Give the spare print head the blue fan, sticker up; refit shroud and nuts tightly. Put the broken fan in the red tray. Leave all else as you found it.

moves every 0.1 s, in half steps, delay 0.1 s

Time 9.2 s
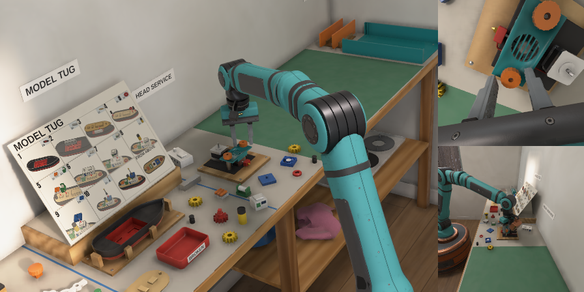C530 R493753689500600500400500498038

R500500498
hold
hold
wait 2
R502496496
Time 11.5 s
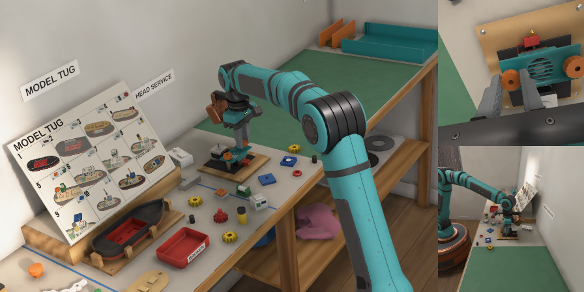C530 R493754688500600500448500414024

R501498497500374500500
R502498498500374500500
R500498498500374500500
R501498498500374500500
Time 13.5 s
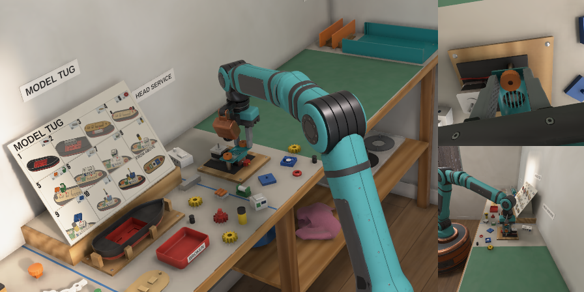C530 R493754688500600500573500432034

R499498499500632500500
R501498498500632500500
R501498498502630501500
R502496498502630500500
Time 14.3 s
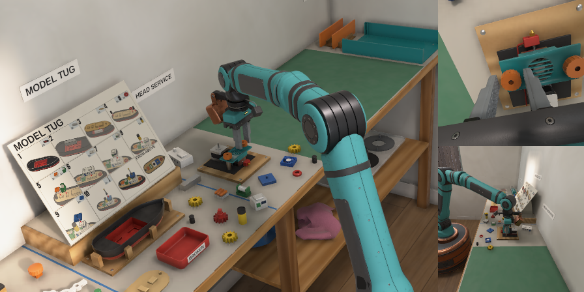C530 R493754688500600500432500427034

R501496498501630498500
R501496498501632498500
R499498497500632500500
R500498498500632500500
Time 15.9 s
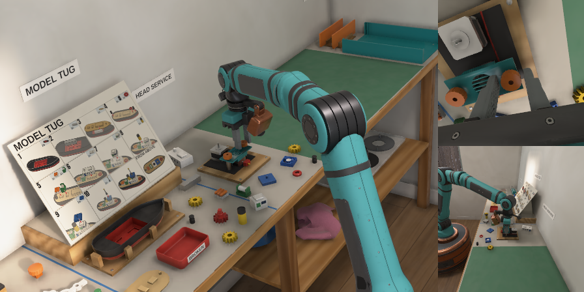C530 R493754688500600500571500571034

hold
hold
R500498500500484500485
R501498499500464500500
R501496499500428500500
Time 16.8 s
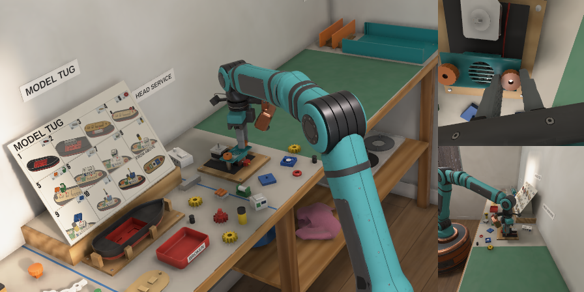C530 R493754688500600500521500598025

R500498498500368500500
R500498498500368500500
R501498498500368500500
R501498498498370499500
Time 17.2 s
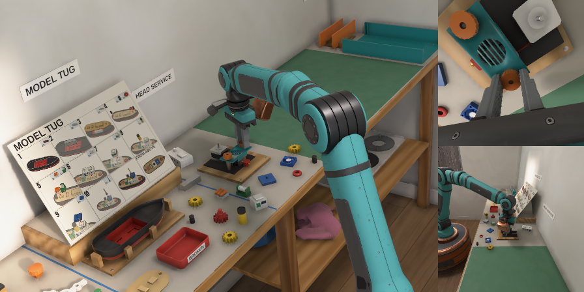C530 R493754689500600500441500581025

R501498499499370499500
R501498497500368500500
R501498497500368500500
R502498498500368500500
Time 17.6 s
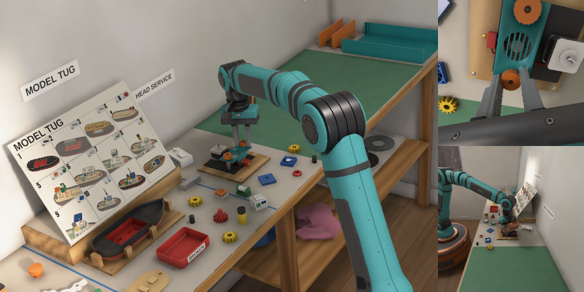C530 R493754689500600500400500501025

R500498498500370500500
R501498498500368500500
R501498498500368500500
R501498499500368500500
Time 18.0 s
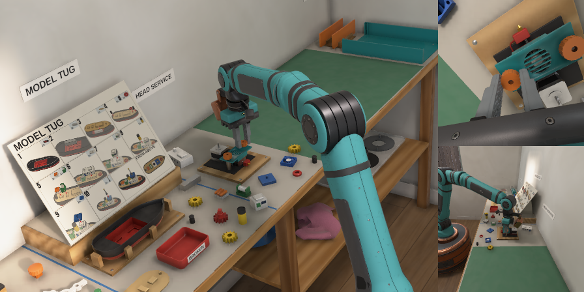C530 R493754689500600500425500434025

R502498499500370500500
R501498497501370502500
R502498498500368502500
R502498498500368500500
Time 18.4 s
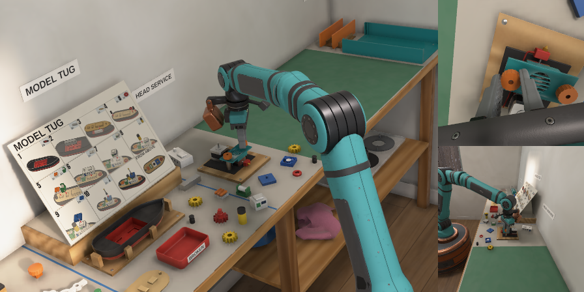C530 R493754688500600500498500400025

R502498498500368500500
R501498498500370500500
R501498498500368500500
R501498499500368500500
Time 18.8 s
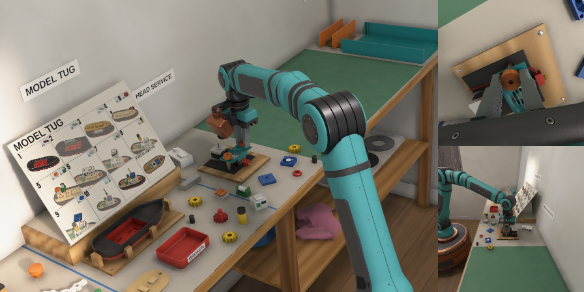C530 R493754688500600500580500440025

R502498499500376500500
R502498499500416500500
R502498498500460500500
hold
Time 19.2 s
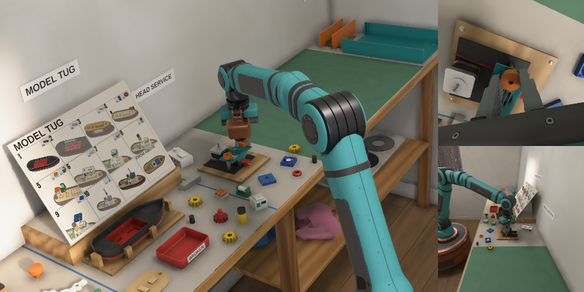C530 R493753688500600500600500500025

hold
R500498498500500500500
R500498498500502500510
R500498498500516500500
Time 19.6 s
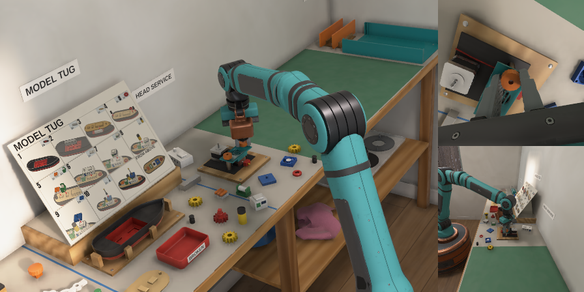C530 R493753688500600500600500505025

R502498498500536500500
R502498498500570500500
R500498498500602500500
R500498498500624500500
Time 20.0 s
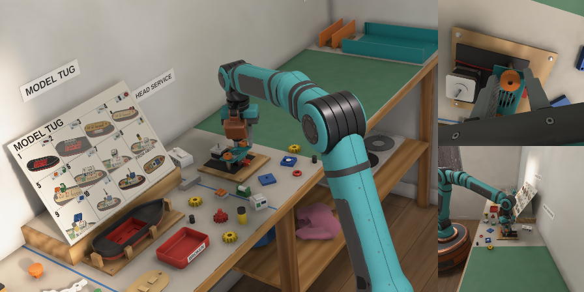C530 R493754688500600500597500476035

R499496498500630500500
R502496499501632502500
R501496499501632501500
R501498498502632501500
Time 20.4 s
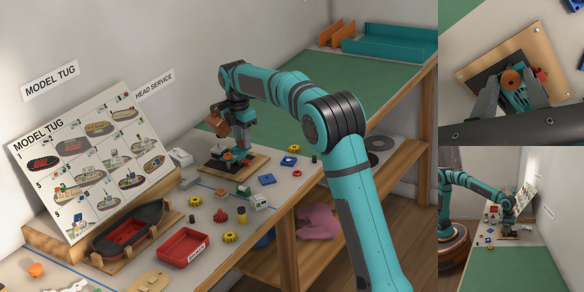C530 R493754689500600500548500412035

R501498498500632500500
R500498498500630500500
R500496498500630500500
R500496498500630500500
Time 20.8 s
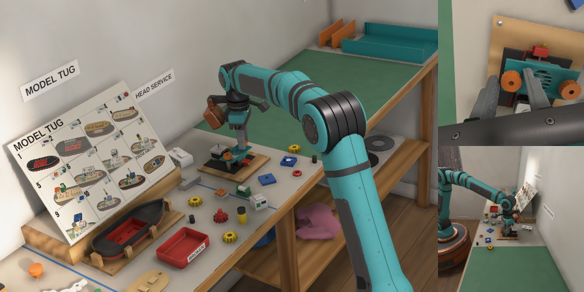C530 R493754688500600500458500409035

R499496498502632499500
R502498499502632499500
R500498497501632498500
R501498498500632500500
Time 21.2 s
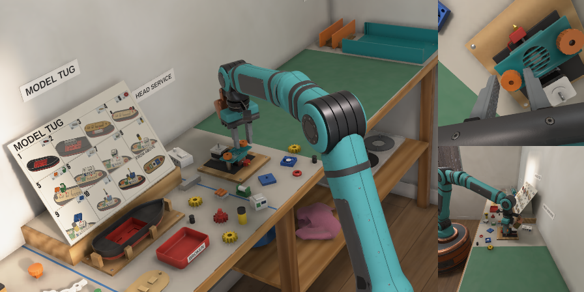C530 R493754689500600500408500461035

R501498498500630500500
R500498498500630500500
R500496498500630500500
R499496498500632500500
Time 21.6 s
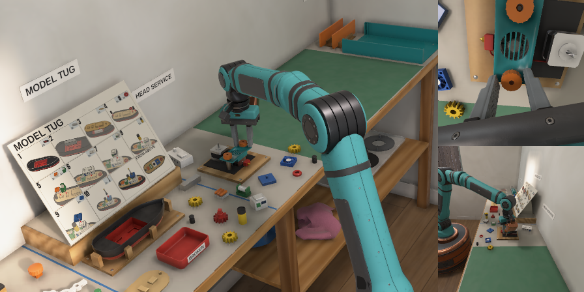C530 R493754688500600500414500551035

R499496498500632500500
R501498499500632500500
R501498498500632500500
R501498498501632498500
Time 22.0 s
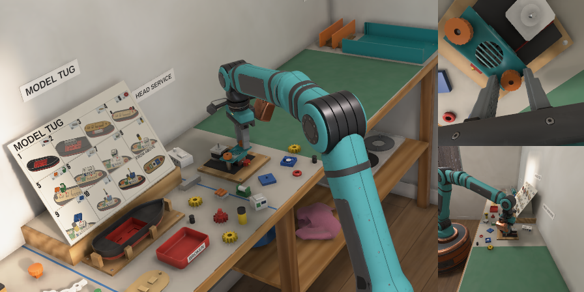C530 R493754688500600500470500595035

R500496498500630498500
R500496498500630500500
R500498498498624500500
R499498498498586501500
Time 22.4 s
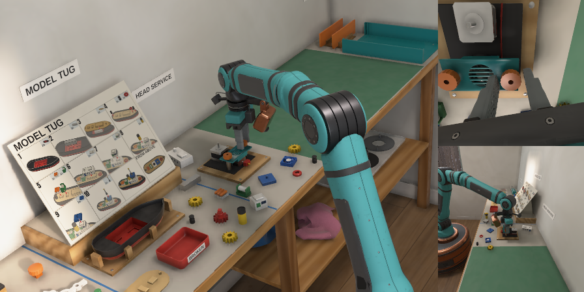C530 R493754688500600500550500587035

hold
R501496499500510500500
hold
hold
R500498497500484500485
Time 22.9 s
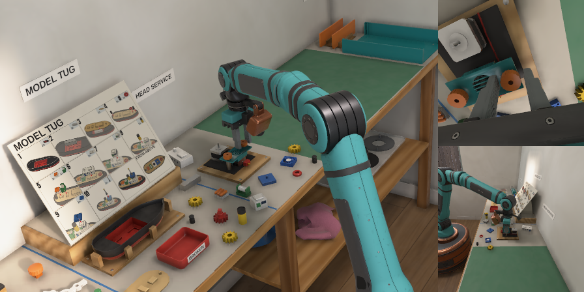C530 R493754689500600500572500569035

R500498497500464500500
R500498497500428500500
R502498499500396500500
R502498499500376500500
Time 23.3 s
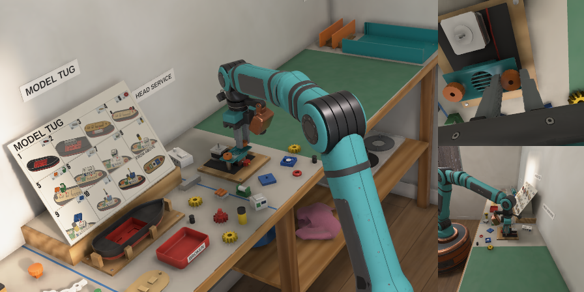C530 R493754688500600500549500587025

R501498497500370500500
R500498498500368500500
R500498498500368500500
R500498498500368500500
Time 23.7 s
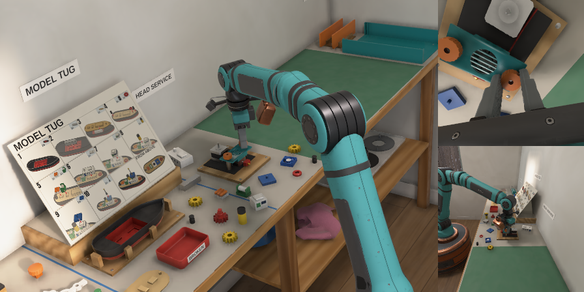C530 R493754689500600500479500598025

R501498498500368500500
R501498498499368502500
R500498497499370501500
R501498497500370500500
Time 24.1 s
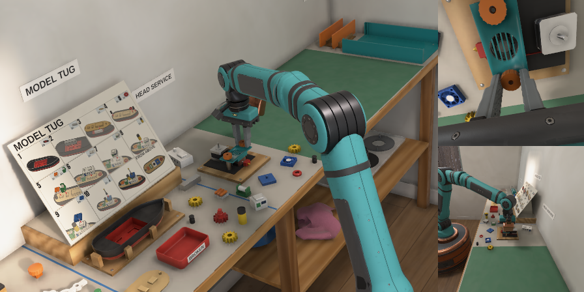C530 R493754689500600500413500550025

R501498497500368500500
R502498498500368500500
R500498498500368500500
R501498498500370500500
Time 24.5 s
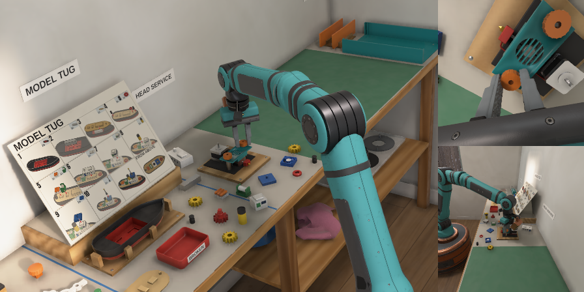C530 R493753689500600500405500470025

R501498498500368500500
R501498499500368500500
R502498499500368500500
R501500497498370501500
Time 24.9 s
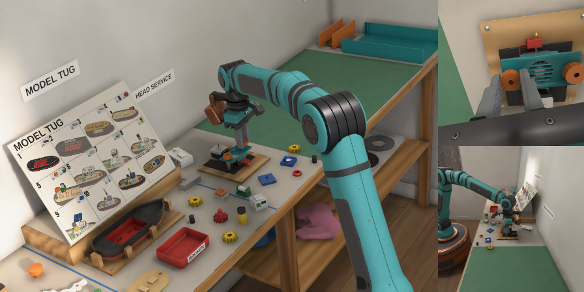C530 R493753689500600500459500409025

R502500498498370500500
R502500498500368500500
R502500498500368500500
R501500498500368500500
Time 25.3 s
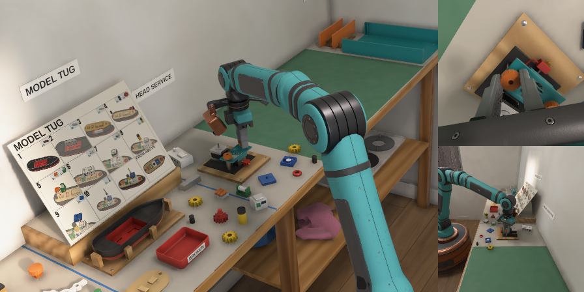C530 R493753688500600500539501408025

R501500498500370500500
R501500499500368500500
R502500499500376500500
R502500499499414498500
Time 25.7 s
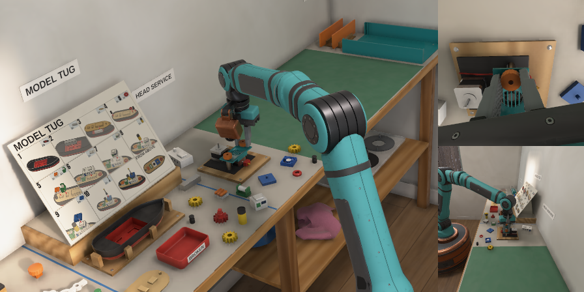C530 R493753688499600500595501467025

hold
R502500498500490500500
hold
hold
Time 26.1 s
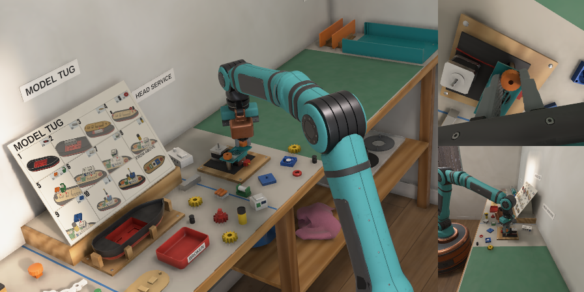C530 R493753688500600500600500505025

R500498498500500500500
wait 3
R502498498500516500510
R502500498500536500509
R500498498500574500500
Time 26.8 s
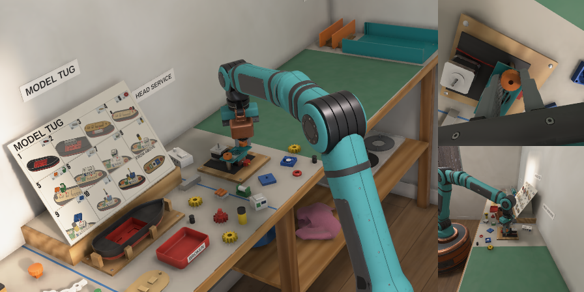C530 R493753688500600500600500503035

R500498498500604500500
R500496500500624500500
R502498499500630500500
R502496499500632500500
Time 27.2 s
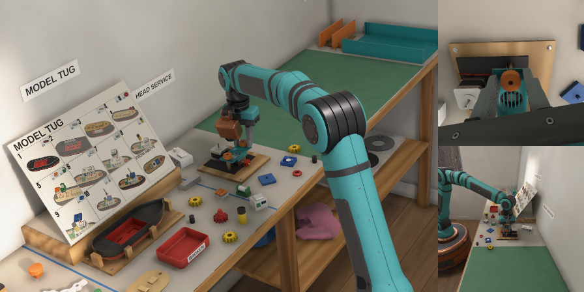C530 R493754688500600500586500448034

R500496497500632500500
R500496497500632500500
R499498497500630500500
R500498498500630500500
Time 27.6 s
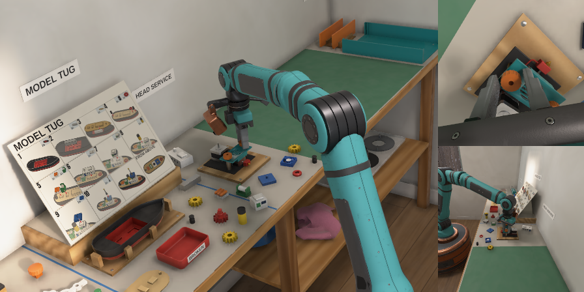C530 R493753689500600500519500402034

R500498498502632500500
R502496498502632500500
R501496497502632499500
R502496499500630500500
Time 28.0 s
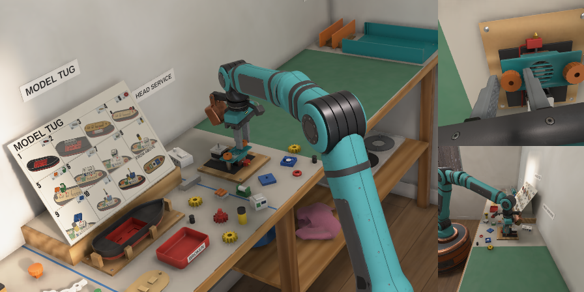C530 R493754688500600500440500420034

R500498500500630500500
R501498498500630500500
R499496497500632500500
R500496498500632500500
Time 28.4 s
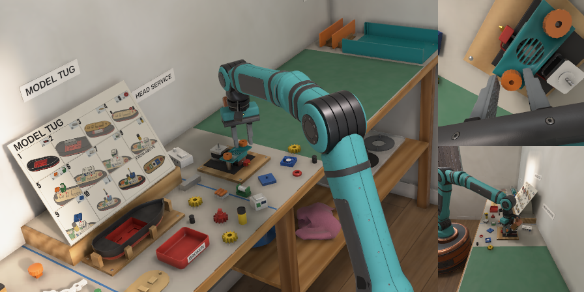C530 R493754689500600500400500490034

R500496498500632498500
R501498497499632498500
R501498497500632500500
R500496497500630500500
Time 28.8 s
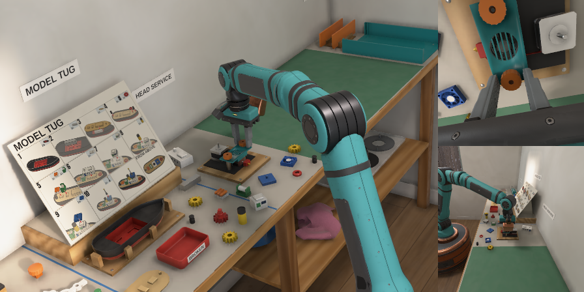C530 R493753689500600500426500568034

R501496498500630500500
R500496500501630498500
R500498500500632498500
R500498498500632500500
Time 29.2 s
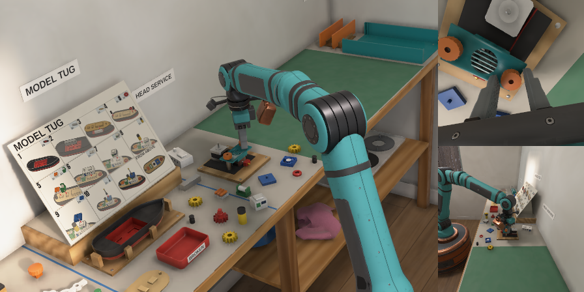C530 R493753688500600500500500600034

R500498498500624500500
R501496497500584500500
R499496498500540500500
hold
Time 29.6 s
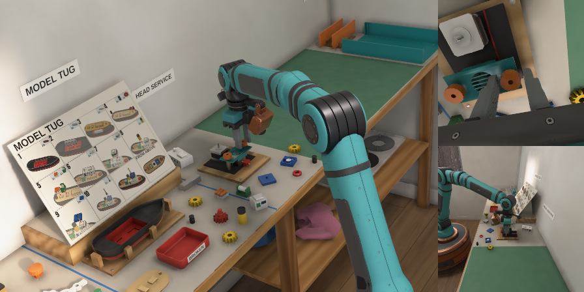C530 R493753689500600500570500571034

hold
R501498499500500500500
hold
R501498499500498500486
R500498497500492500500
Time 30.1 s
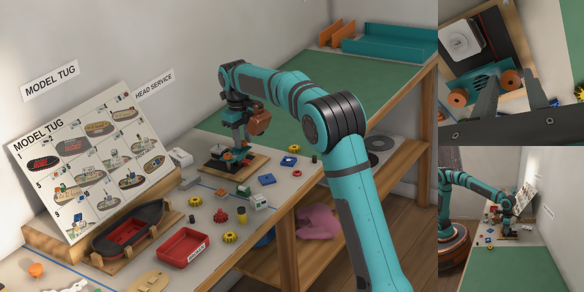C530 R493753689500600500572500570032

R501498499500478500500
R501498499500440500500
R501498499500402500500
R502498499500378500500
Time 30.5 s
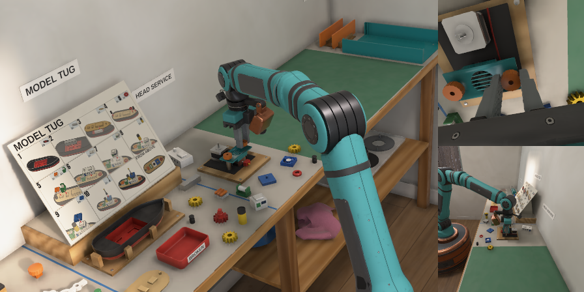C530 R493753688500600500554500584024

R501498497500372500500
R501498498500370500500
R500498498500368500500
R500498498500368500500
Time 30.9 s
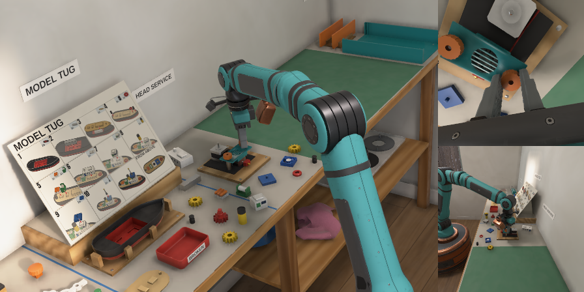C530 R493753688500600500476500597024

R501498498500368500500
R501498498500368500500
R501498499500368500500
R502498499500368500500
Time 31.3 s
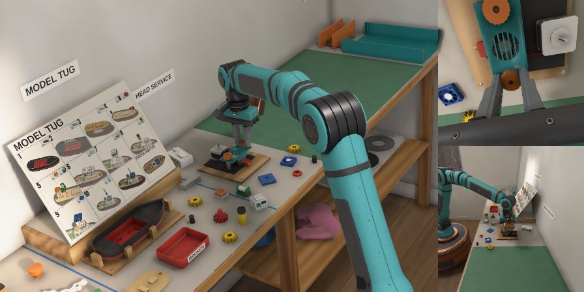C530 R493753689500600500412500547024

R501498497500370500500
R502498498500370500500
R502498498500368500500
R500498498500368500500
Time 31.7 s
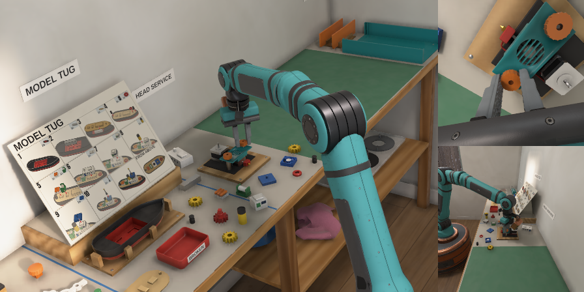C530 R493753689500600500406500466024

R501498498500368500500
R501498498500370500500
R502498499500368500500
R502498499500368500500
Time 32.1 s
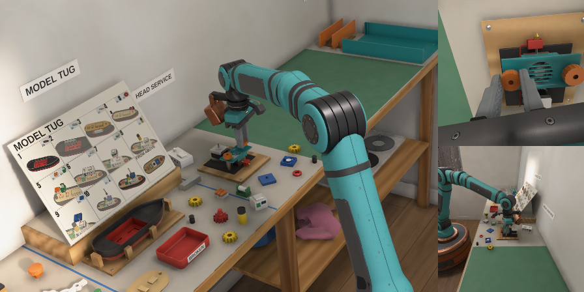C530 R493753688500600500472500404024

R501496498500368500500
R502496498500370500500
R500494498500370500500
R501494498500368500500
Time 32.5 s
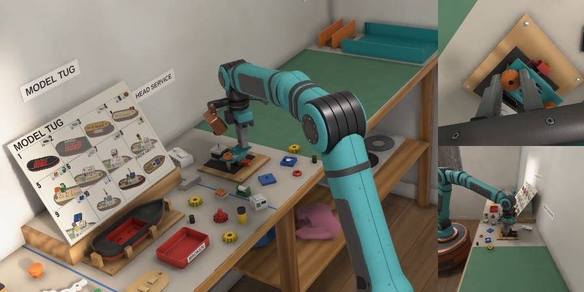C530 R493753688500600500543500410024

R501492498500368500500
R501492499500368500500
R502494499500376500500
R499496498500416500500
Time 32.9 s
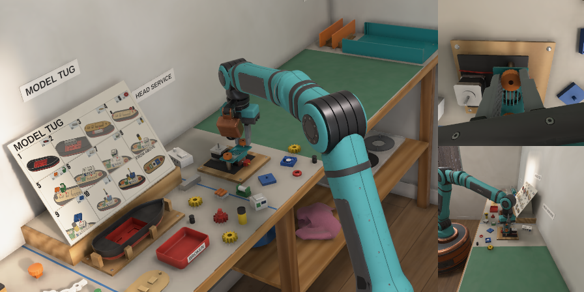C530 R493752689500600500596500471024

R500496498500460500500
R500498498
hold
hold
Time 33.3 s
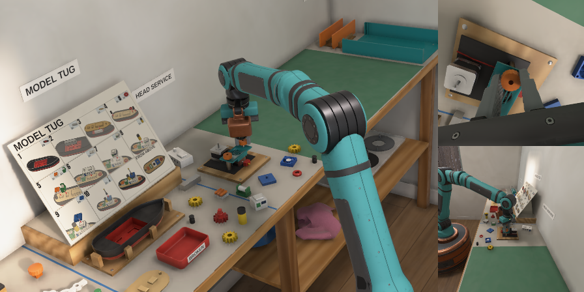C530 R493752689500600500600500498024

R502484500500516500500
R504472504500532500500
R511470520500542500500
R520478536502544500500
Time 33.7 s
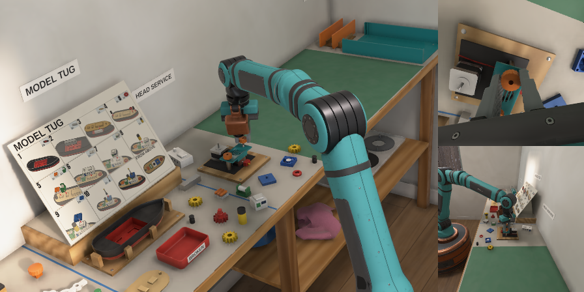C530 R493749690500600500598500483024

R524490546500544500500
R527494551500546500500
R527496550500544500500
R527496550502544499500
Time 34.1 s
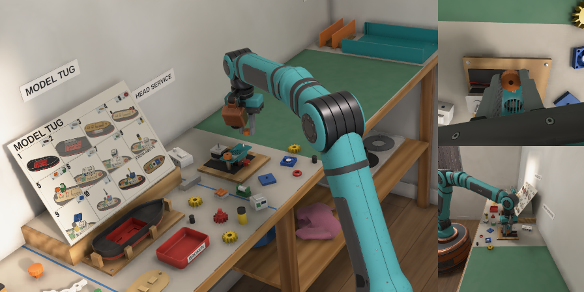C530 R497748698499600499591500459024

R527496549502544499500
R525498550502544499500
R525498551500544500500
R527500550500544500500
